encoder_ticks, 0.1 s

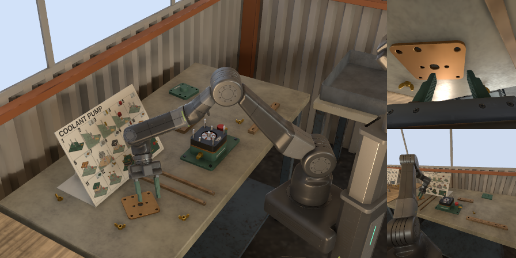R joints -50 57 56 34 80 57, 385 503 32, -53 22 -82, -31 -95 -6, 56. Torso joints 444. Base. Camera -678 1226 1169, 63 -55 -55, -65 -76 1
1473,2697,2691,2436,2955,2699,56,444,0,0,2048

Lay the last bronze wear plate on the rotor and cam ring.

1474,2708,2693,2437,2943,2691,56,444,0,0,2048
